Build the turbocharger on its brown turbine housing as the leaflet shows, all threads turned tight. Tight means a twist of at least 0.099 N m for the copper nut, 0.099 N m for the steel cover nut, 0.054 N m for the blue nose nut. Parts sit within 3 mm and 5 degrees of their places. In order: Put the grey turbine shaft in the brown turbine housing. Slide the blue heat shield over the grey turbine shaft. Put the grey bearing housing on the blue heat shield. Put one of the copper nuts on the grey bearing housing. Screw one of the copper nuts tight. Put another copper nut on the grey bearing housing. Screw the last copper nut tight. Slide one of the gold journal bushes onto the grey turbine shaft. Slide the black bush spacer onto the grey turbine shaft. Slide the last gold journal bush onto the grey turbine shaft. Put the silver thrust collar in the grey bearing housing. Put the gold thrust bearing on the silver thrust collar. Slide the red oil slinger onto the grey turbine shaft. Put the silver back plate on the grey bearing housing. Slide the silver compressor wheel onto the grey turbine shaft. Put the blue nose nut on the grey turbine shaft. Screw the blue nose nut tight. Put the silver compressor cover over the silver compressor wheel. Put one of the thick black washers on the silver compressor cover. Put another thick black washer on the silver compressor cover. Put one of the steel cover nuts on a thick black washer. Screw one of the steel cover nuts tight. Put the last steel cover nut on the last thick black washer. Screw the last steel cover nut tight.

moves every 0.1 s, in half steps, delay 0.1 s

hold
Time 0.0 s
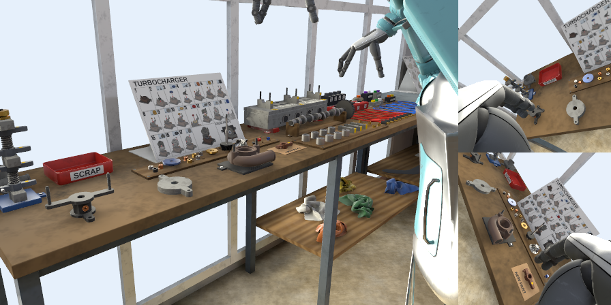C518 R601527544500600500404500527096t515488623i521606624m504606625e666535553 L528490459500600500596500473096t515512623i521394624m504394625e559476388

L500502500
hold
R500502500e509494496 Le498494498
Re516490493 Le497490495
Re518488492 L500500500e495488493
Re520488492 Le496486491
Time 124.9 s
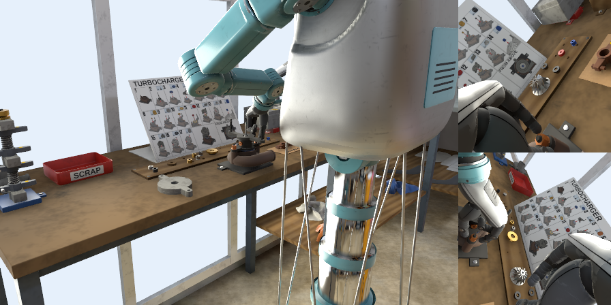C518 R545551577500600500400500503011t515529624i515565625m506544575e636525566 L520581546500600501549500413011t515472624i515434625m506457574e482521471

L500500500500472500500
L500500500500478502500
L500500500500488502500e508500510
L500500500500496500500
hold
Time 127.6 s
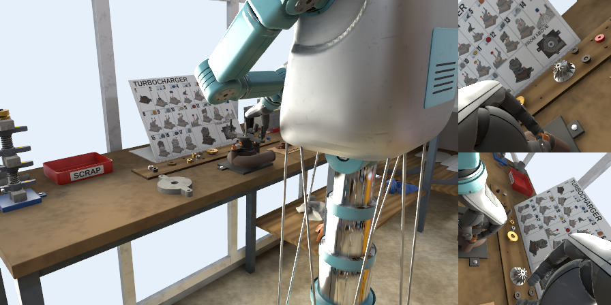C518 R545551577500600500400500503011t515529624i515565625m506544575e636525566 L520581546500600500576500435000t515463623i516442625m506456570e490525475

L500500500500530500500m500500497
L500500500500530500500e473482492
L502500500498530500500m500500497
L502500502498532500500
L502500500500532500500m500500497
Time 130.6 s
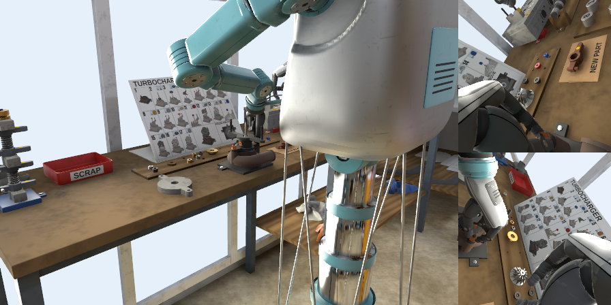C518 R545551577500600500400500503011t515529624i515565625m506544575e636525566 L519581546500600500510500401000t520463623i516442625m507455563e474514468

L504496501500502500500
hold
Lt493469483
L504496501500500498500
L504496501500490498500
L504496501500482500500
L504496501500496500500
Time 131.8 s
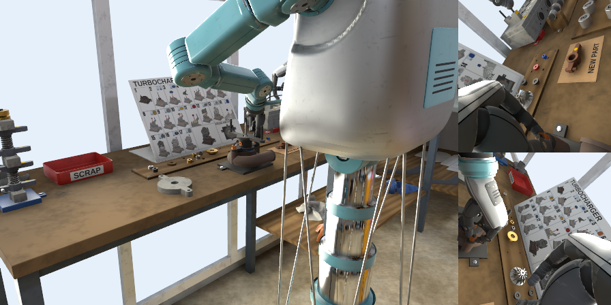C518 R545551577500600500400500503011t515529624i515565625m506544575e636525566 L520581546499600500509500400000t517463623i516441625m507455563e474514469

L502500500500472500500t498491497i502510496
L502500500500464500500t500501500i500499500
L502500500500466500500t500501500i500498500
L502500500500478500500t501501500i500498500
Lt501502500i500498500
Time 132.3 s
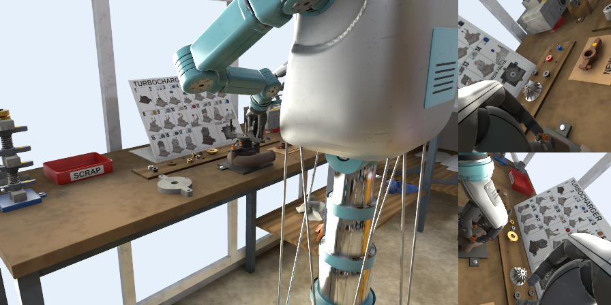C518 R545551577500600500400500503011t515529624i515565625m506544575e636525566 L520581546500600500532500405003t517465624i516439625m507455563e478518470

L498502500500498500500t501503500i500497500
hold
Lt499503500i500499500m500500502
Lt498502500m500501507
L500498500t498502500m500500506
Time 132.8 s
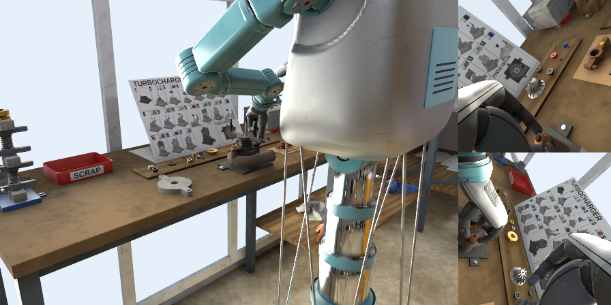C518 R545551577500600500400500503011t515529624i515565625m506544575e636525566 L520581546500600500536500407008t518469624i516436625m507455563e479519470

L500488500i499500500m500500503
L500476500m500502504
L500470500m500502504e490482506
L500472500
L500482500m499500502
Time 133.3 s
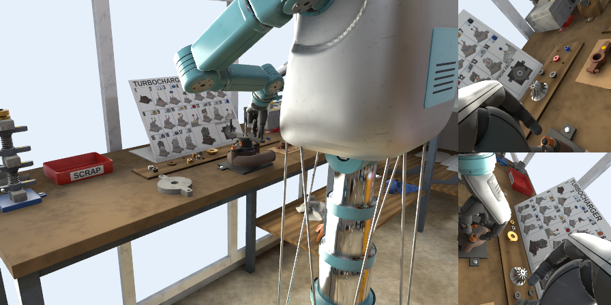C518 R545551577500600500400500503011t515529624i515565625m506544575e636525566 L520577546500600500536500407008t516470624i515436625m507458571e478517470

Lm499499502
hold
hold
Lt499502501i500498501m500499502
Lt499510502i500487502m500499510
Lt499524502i503474502m499486535
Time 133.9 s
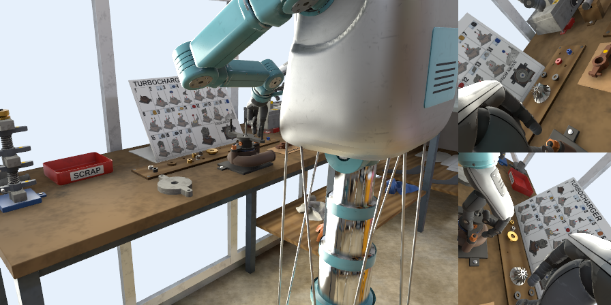C518 R545551577500600500400500503011t515529624i515565625m506544575e636525566 L520574546500600500536500407011t515472624i515434626m506457575e477516471

Lt500533500i507466499m499463547
Lt500531498i505472497m500442538
Lt500520497i506483497m501456517
Lt500510497m501473502
Lm501488499
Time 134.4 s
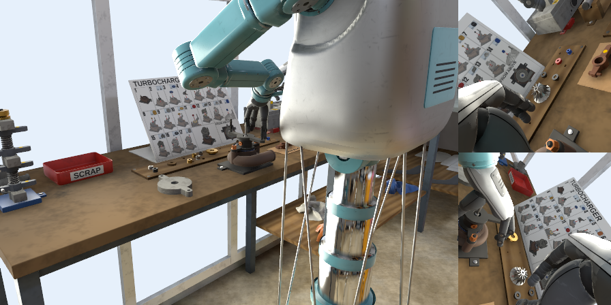C518 R545551577500600500400500503011t515529624i515565625m506544575e636525566 L520574546500600500536500407096t515511623i523395625m506401626e477516471

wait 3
Lm500499500
hold
hold
L500498500t500498501i500501500m500501500
L500486500t500488502i500506501m500507500
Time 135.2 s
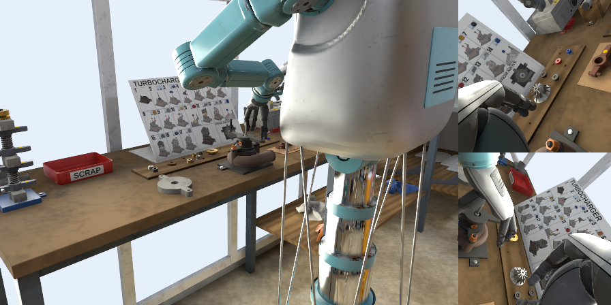C518 R545551577500600500400500503011t515529624i515565625m506544575e636525566 L520574546500600500536500407096t515512623i524396625m506394625e477516471

L498468500t500483501i500511500m500512500
L498438500t500486501m500512500
L490412500t500489500m500512500e478458509
L458412495500498500500t500489500i501506499m500512500e462450494
L422428489t500488500i500511500m500512500e448450468
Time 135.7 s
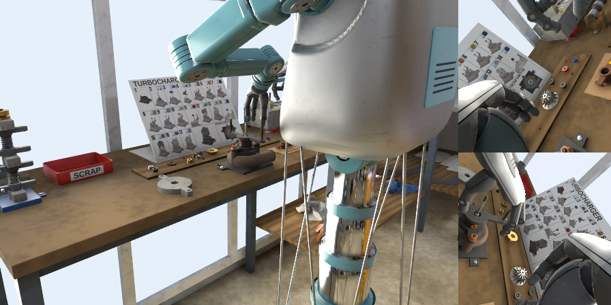C518 R545551577500600500400500503011t515529624i515565625m506544575e636525566 L519562546500600500536500407072t515495625i523408625m506408625e474511472

L393460485498498500500t500489500i500513500m500512500
L377486484t500490500i500512500m500512500
L373504483500498500500t500491500i500512500m500512500
L375514483t500491500i500512500m500511500
L387542484500498500500t501497499i500502499m500502499e478494440
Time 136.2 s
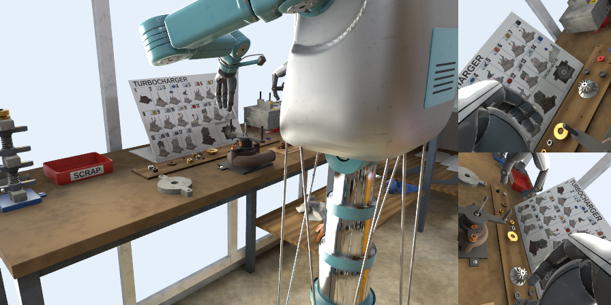C518 R545551577500600500400500503011t515529624i515565625m506544575e636526566 L491552542500600500537500407038t515479625i524425625m506427625e461501457

L401570485t501484496i499508498m500508497e491508457
L423596487500498500500t500498500i500503500m500502500e504528474
L444610492t501490497i500506499m500506499e515542489
L462604494t500505502i501498501m500498502e518542500
L474588496t500497500i500501500m500501500e520536504
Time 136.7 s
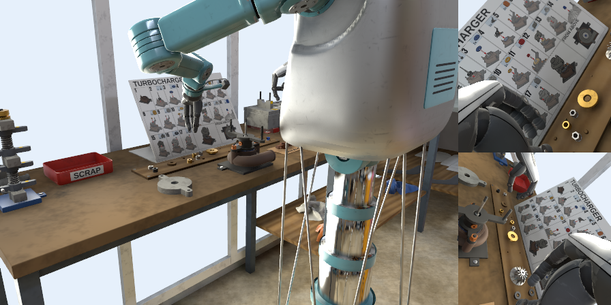C518 R545551577500600500400500503011t515529624i515565625m506544575e636526566 L467572539500600499539499408018t515468623i523434625m506435624e459505447

L488564499t501487496i499506499m500506498e517528508
L498542500t500504501i500500501m500499501e513520507
L502522500m500497501
hold
L500500500500498500500
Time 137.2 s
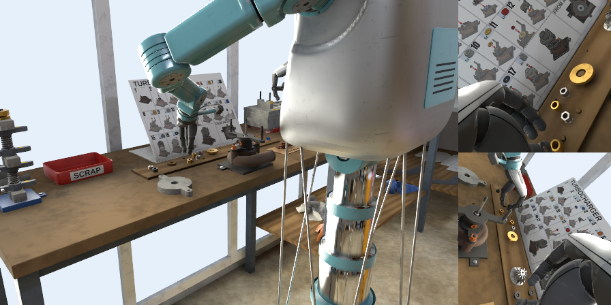C518 R545551577500600500400500503011t515529624i515565625m506544575e636525566 L464588538500600500539500408017t516468624i524435625m506436625e463512448

hold
hold
L502508500
L502516498
L502524498
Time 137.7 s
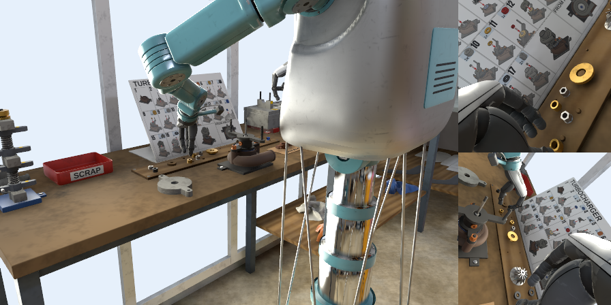C518 R545551577500600500400500503011t515529624i515565625m506544575e636525566 L464588538500600500539500408024t515473625i524434626m506434625e464513449

L502528500
L502526500
L500518500t500496500i500504500m500502500
L500510500t500494500i500506500m500505500
Lt500494500i500507500
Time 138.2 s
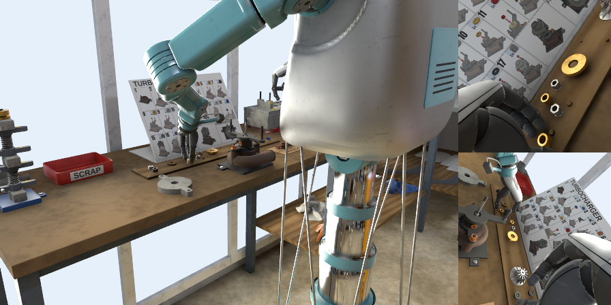C518 R545551577500600500400500503011t515529624i515565625m506544575e636525566 L464595538500600500539500408023t515472625i524435626m506434625e466516450

Lt500495499i500507499m500505500
Lt500495499i500507499m500505500
Lt499500500i500502500m500505500
Lt500501500m500505500
Lt500498499i499503499m500500499
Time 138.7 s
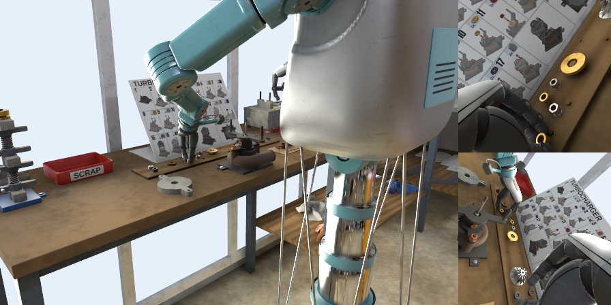C518 R545551577500600500400500503011t515529624i515565625m506544575e636525566 L464595538500600500539500408010t515467624i524442626m506441625e466516450

Lt501493498i499505498m500500499
Li499504498
L500498500t501495499i499503499
L500488500
L502476500
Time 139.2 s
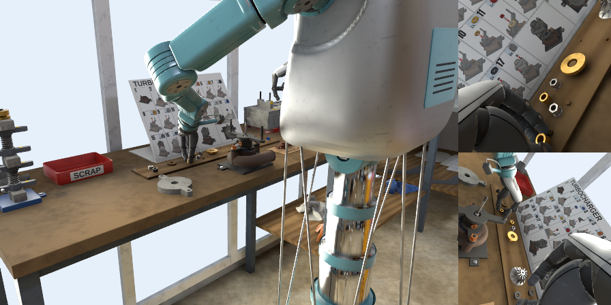C518 R545551577500600500400500503011t515529624i515565625m506544575e636525566 L464595538500600500539500408009t515466624i524443625m506442625e466516450

L515462499502504500500
L531452498500508500500
L555440500500512500500e485474495
L576432500500516500500
L588428499500520500500
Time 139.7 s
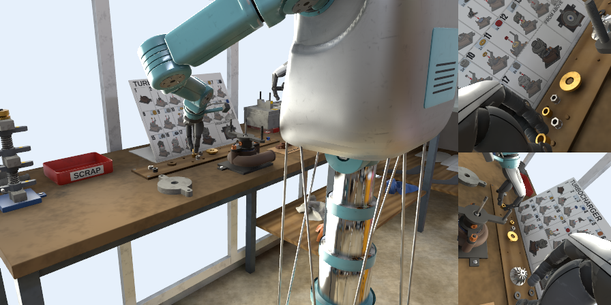C518 R545551577500600500400500503011t515529624i515565625m506544575e636525566 L473582538500600501533501406009t515466624i524442626m506442625e462510447

L591428497498520500500t501494499m500502500
L591426497498520500500i500504499m500502499
L592426499500520500500t501494498e496476528
L588430501500520500500e499476535
L580438499498518500500m500502499e502478537
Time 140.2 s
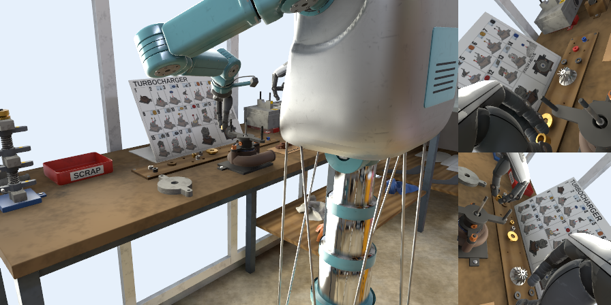C518 R545551577500600500400500503011t515529624i515565625m506544575e636525566 L495564537499600501517501401009t515466624i524443626m506442625e461506451

L562454499498514498500
L543474499500510498500
L523498499
L506512499500502500500
L500512500
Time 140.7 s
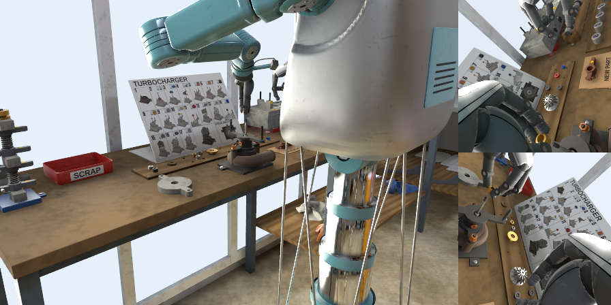C518 R545551577500600500400500503011t515529624i515565625m506544575e636525566 L510554537500600501505501400008t515466624i525443626m506442625e462503458

hold
hold
hold
L502504498
L504510499502500498500
L504516499
